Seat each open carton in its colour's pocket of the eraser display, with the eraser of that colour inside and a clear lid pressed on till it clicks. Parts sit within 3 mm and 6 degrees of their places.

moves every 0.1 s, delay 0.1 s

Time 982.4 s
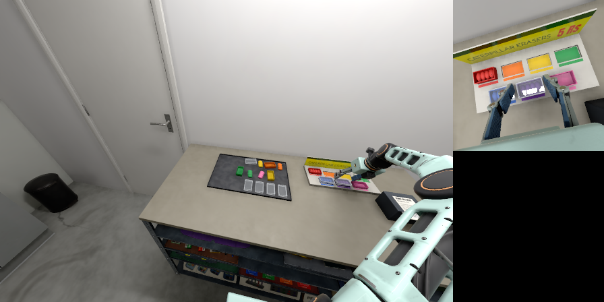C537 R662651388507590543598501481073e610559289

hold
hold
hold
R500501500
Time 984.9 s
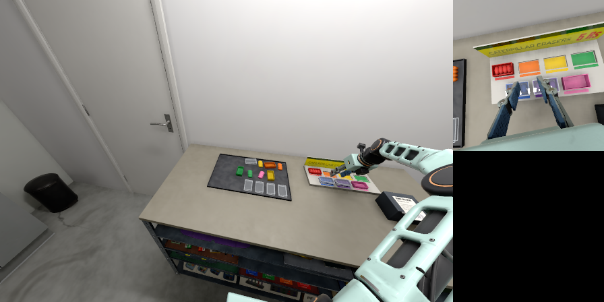C537 R645646392500590544600501498057e607552287

R434500512500479500500
R435500512500480500500
R435501512499480500500
R434500512499480501500
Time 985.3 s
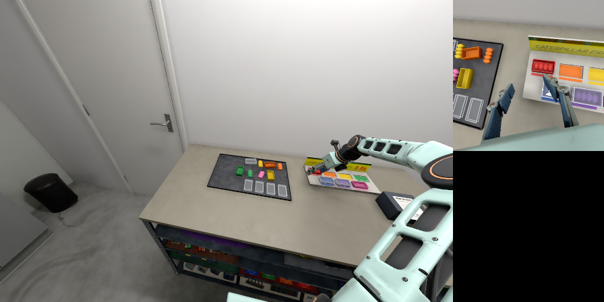C537 R616646397488590542596500528076e603548290

R435500512500480501500
R434501512500480501500e493506514
R436501512500480500500
R434501511500479500500
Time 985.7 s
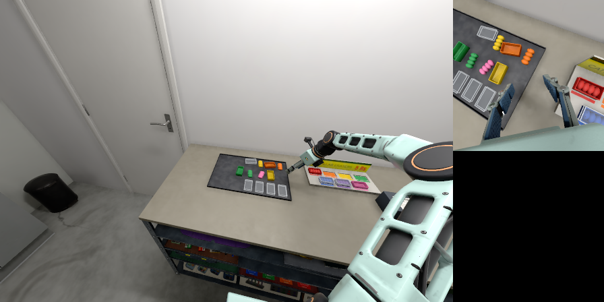C537 R588646402476590536583500555076e598550297

R435500511500480500500
R435500512500480501500
R435500512500480501500
R434501512500480500500
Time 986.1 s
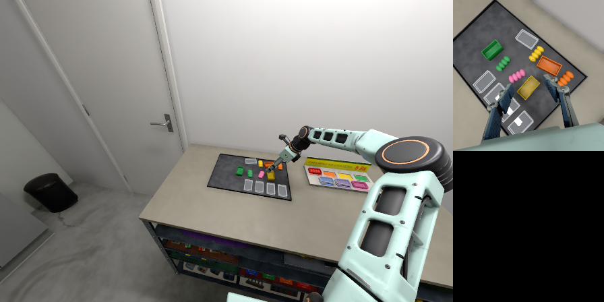C537 R560646407466590527562500578076e591554307

R436502512501481500500
R440505511501482501500e476520528
R447508509500484500500e477522525
R459509507500487500500e479520520
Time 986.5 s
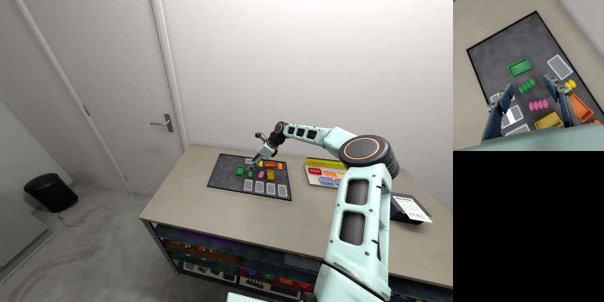C537 R533648412460590516538500592076e580562319

R473509505501492500500
R486508503501496501500
R495506501
R500503500500500500500
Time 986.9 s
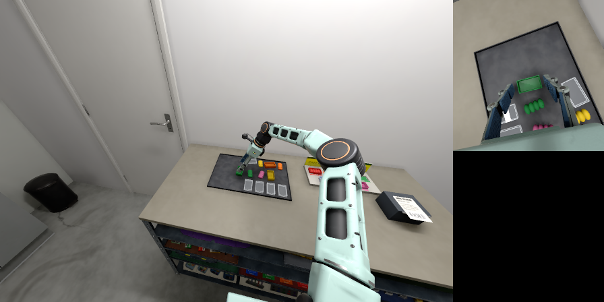C537 R523652413458590512528500596076e575566323

R501501500
R500500501500500500500
hold
R500500500
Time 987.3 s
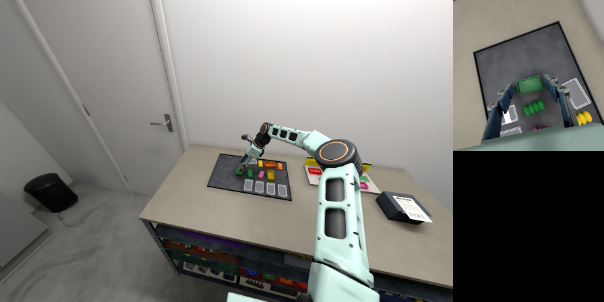C537 R522652414458590512528500596076e575566323

R500501499
R499505499
R498510499500501501500
R498512499
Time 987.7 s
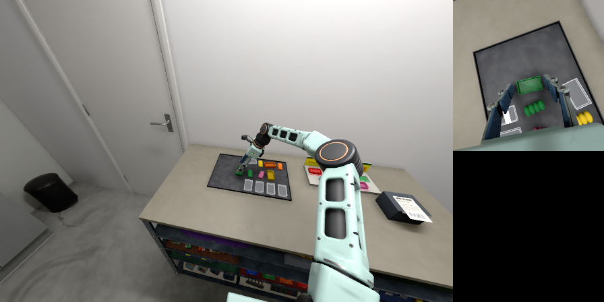C537 R522653413458590512528500596076e575567323

R500511499
R500507500
R500504501
hold
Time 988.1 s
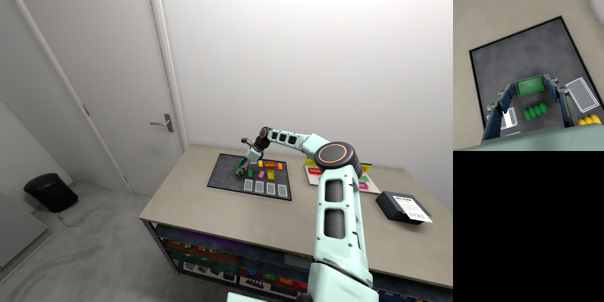C537 R522657413457590512528500596076e576569324

hold
R500500500500500500491
hold
hold
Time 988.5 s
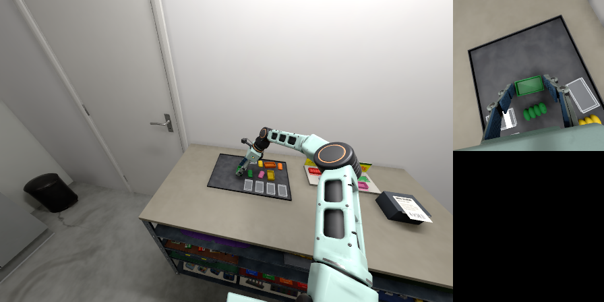C537 R522658413458590512528500596071e576569324

hold
R500499499
R500495499
R500490500
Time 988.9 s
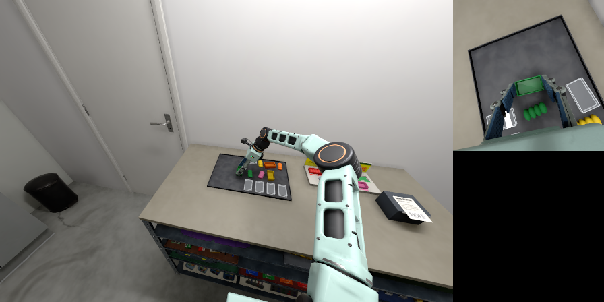C537 R522657413458590512528500596067e576568324

R500485500
R501481500
R504480499
R507481499
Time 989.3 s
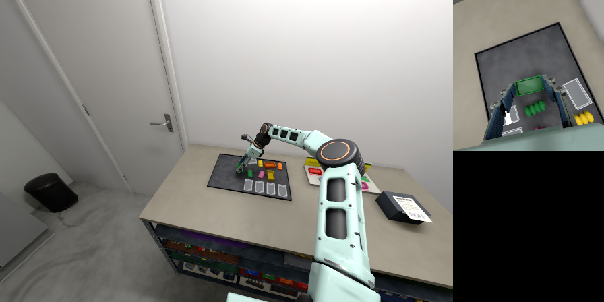C537 R523649413458590512528500596067e576564322

R505488499
hold
hold
hold
hold
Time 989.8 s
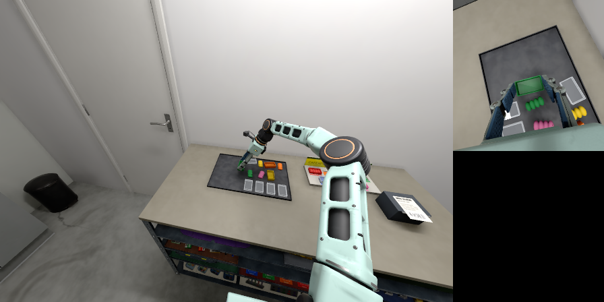C537 R524646413457590512528500596067e576563321

B500497500
B500491500
B500485500
B499479500
B499475500
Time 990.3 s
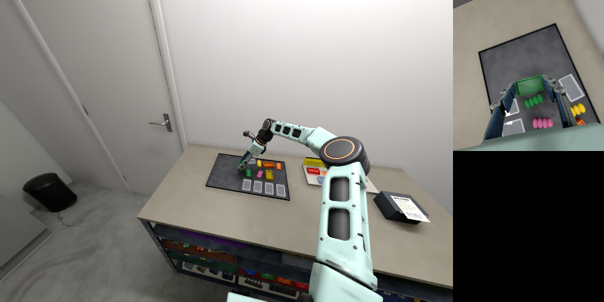C537 R524646413458590512528500596067e577563321

B499471501
B500468501
B499465501
B499464500
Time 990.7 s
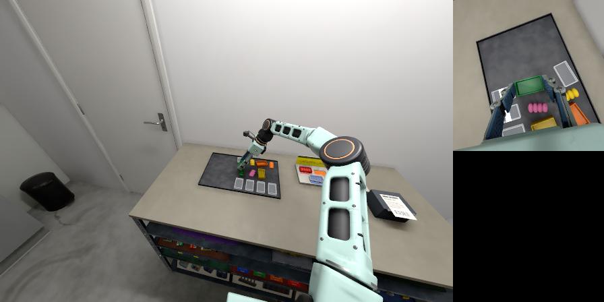C537 R524646413458590512528500596067e578563321

B499465500
B500466500
B500468501
B499471501
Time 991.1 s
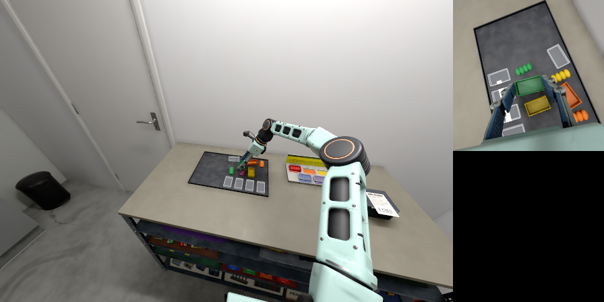C537 R524646413458590512528500596067e578563321

B499477500
B499481500
B500487500
B500492500
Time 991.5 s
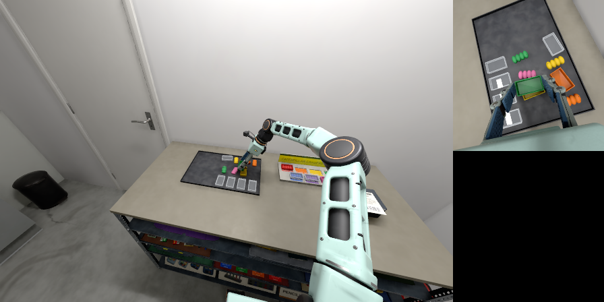C537 R524646413457590512528500596067e577563321

hold
hold
hold
hold
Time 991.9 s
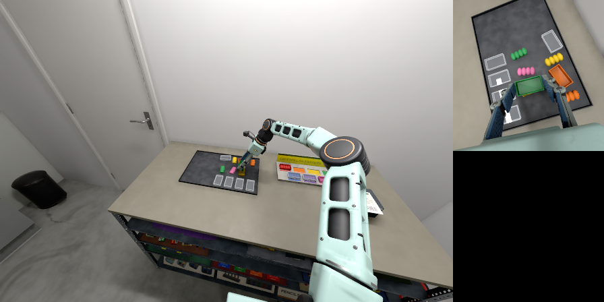C537 R524646413457590512528500596067e576563321

hold
R506498500500502500500
R514497499500505500500
R528495498500509500500
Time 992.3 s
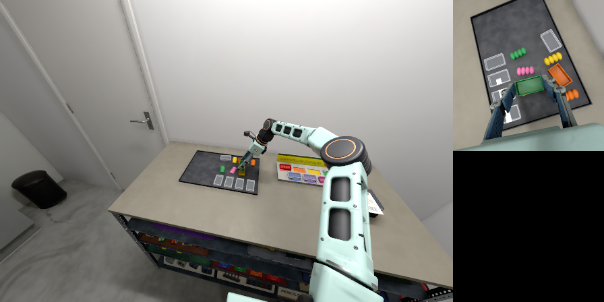C537 R527646413458590514532500595067e578561320

R540494498500513500500
R553495498500517500500
R560496497500519500500
R563498497500520500500
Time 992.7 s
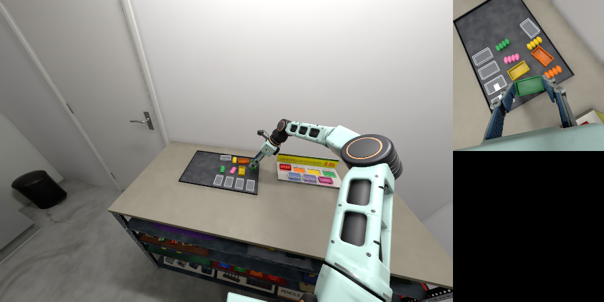C537 R547644412462590523553500585067e586555312

R565500497499521500500
R564500497499521500500e518495481
R563500497500521500500
R565500497500522500500
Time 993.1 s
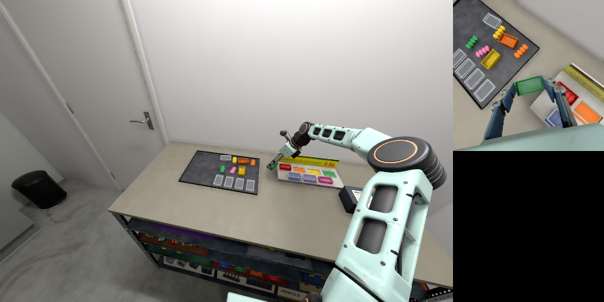C537 R575643410471590533577501564067e595552303

R565500497500521500500
R564500498500521499500
R564500497500521499500
R564499497500521500500
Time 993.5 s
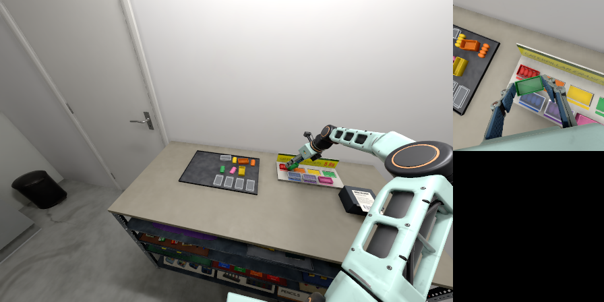C537 R604643409483590541593501536067e598552299

R564500497500521500500
R565501497500521499500
R564500497500521499500
R562502497500520500500
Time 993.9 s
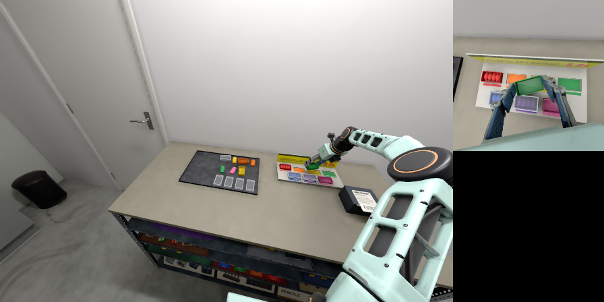C537 R631643407496590544600501506067e601556299

R557506497500519500500
R546510498500515499500
R533512499500511499500
R518513500500507499500
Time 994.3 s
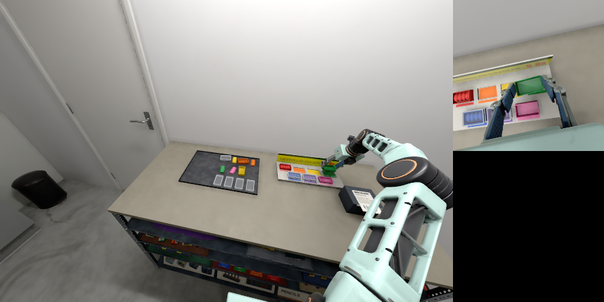C537 R652647406506590543599502483067e603566302

R508514500
R502511500
R501507500
R500503500
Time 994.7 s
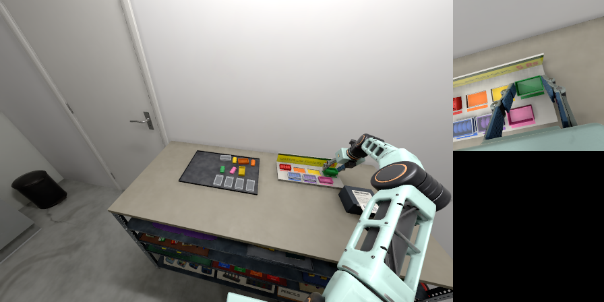C537 R654652406508590543598501481067e603568303

hold
hold
hold
R499503499e503501497
R499506499
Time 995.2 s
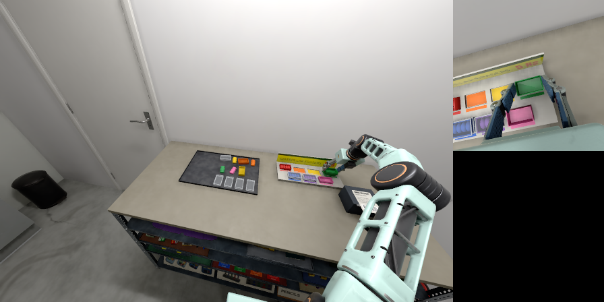C537 R654652406508590543598500481067e604569303

R499508499
R499508500
R500505500
hold
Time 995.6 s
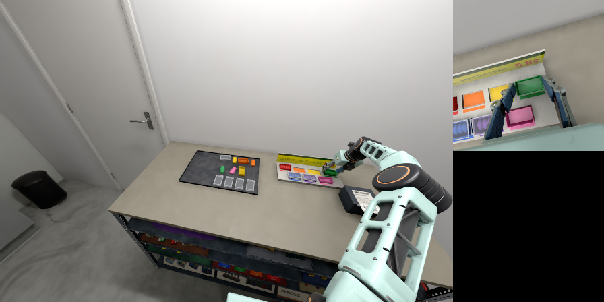C537 R653655406508590543598501481067e604570303

hold
hold
R500500500500500500504
hold
R500498500
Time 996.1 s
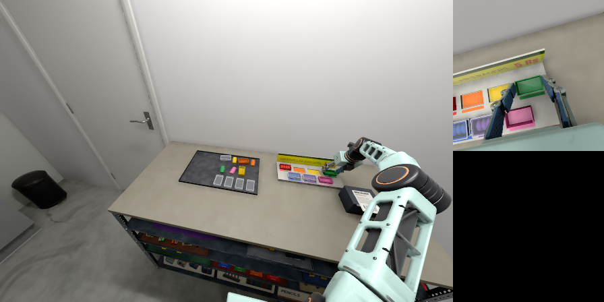C537 R653655406508590543598501481071e604570303

R500494500
R500488500
R500483500
R497481500500499500500
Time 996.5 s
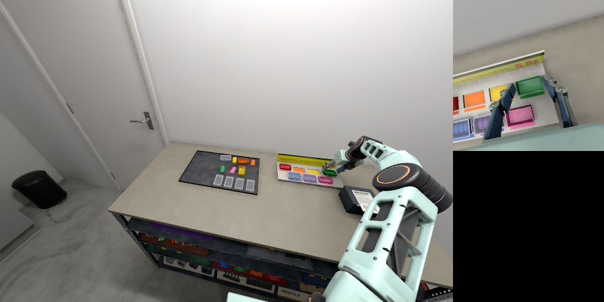C537 R653652406508590543598501481071e604568302

R492482501500497500500
R482488501499494500505
R469495502499489500500
R454499503499484500500
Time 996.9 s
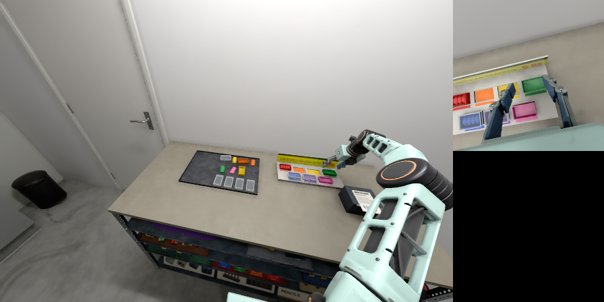C537 R648646406505590543599500487074e602562301

R443500503499480500500
R436500504498477500500
R434500504498476500500
R432500504498476500500e494494503
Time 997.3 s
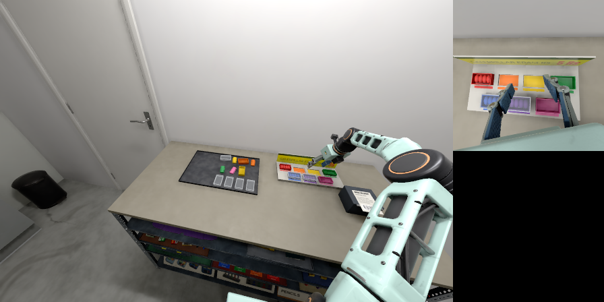C537 R623646408493591541598500518076e599555300

R433500503498476500500
R435501503498476500500
R434501504499476500500
R434500504499477500500
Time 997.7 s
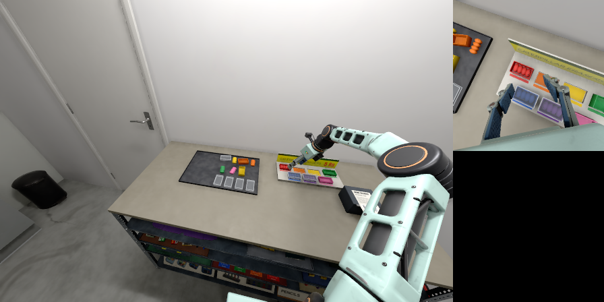C537 R594646410480592533586500552076e595554304

R435500503499477500500
R433500503499476499500
R434500504499476499500
R434501504499476499500e478512523
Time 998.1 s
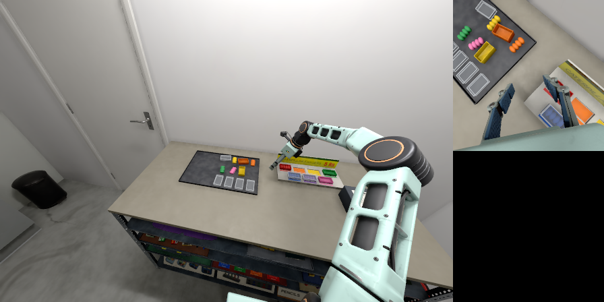C537 R565646411471593523562500579076e587555312

R435502503499477499500e476514523
R436503503499478499500
R443506503500480499500
R452510503500482499500
